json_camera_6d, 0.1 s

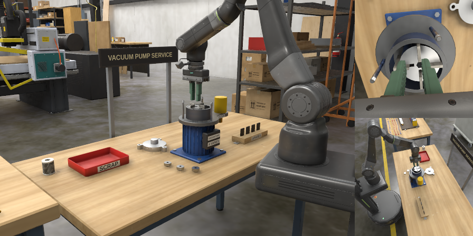R 76 -85 1363, 1 97 25, -70 -17 69, 22. Base. Camera 514, 0 -97 -25
{"arm": {"position": [0.076, -0.085, 1.363], "rotation": [-0.713, 0.179, -0.678, -0.701, -0.174, 0.691], "gripper": 0.022}, "base": [0.000, 0.000, 0.000]}

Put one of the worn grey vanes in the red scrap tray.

{"arm": {"position": [0.074, -0.084, 1.363], "rotation": [-0.713, 0.180, -0.677, -0.701, -0.173, 0.692], "gripper": 0.022}, "base": [0.000, 0.000, 0.000]}
